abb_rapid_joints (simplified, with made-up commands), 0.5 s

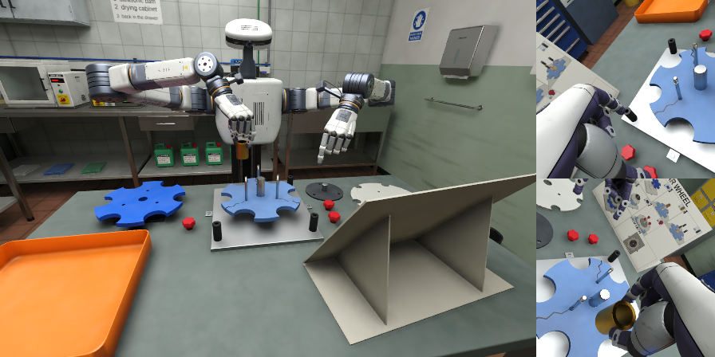R joints 108 44 -86 121 87 -67 39, 464 -59 205, 1 0 -100, 73 68 1, 18, tips 15 25 124, 15 71 125, 6 44 64, -10 41 57, -21 41 52. L joints 107 59 -94 109 100 -59 19, 529 178 180, -10 -15 -98, -82 57 0, 54, tips 15 1 124, 15 -94 126, 6 -43 74, -10 -40 66, -21 -39 59. Torso joints 619. Base. Camera 1155 -106 420, -88 17 -44, 17 98 3
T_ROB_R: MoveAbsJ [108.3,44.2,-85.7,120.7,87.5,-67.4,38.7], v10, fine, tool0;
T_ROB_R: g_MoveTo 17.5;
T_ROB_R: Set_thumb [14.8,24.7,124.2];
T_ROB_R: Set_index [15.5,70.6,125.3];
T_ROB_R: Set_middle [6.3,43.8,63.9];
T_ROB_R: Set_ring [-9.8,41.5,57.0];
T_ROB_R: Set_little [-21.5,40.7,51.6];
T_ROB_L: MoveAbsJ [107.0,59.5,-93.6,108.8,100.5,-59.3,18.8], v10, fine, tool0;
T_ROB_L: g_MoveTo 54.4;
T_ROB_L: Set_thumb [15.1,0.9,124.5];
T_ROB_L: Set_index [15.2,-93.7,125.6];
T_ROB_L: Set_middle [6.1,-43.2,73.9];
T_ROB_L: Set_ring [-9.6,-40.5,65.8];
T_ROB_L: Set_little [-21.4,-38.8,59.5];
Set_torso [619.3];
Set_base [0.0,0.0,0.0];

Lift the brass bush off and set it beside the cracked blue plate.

T_ROB_R: MoveAbsJ [96.7,64.0,-86.8,132.2,96.0,-57.3,3.6], v300, fine, tool0;
T_ROB_R: g_MoveTo 2.5;
T_ROB_R: Set_thumb [16.3,44.4,118.5];
T_ROB_R: Set_index [17.5,50.8,119.1];
T_ROB_R: Set_middle [6.3,44.4,63.5];
T_ROB_R: Set_ring [-10.6,42.1,55.9];
T_ROB_R: Set_little [-21.2,40.9,51.3];
T_ROB_L: MoveAbsJ [107.2,55.7,-94.4,108.6,97.0,-58.7,23.7], v40, fine, tool0;
T_ROB_L: Set_thumb [15.3,0.7,124.4];
T_ROB_L: Set_index [15.3,-93.9,125.6];
T_ROB_L: Set_middle [6.1,-43.2,74.0];
T_ROB_L: Set_ring [-9.7,-40.3,65.4];
T_ROB_L: Set_little [-21.3,-38.8,59.1];
Set_base [0.0,-0.2,0.0];
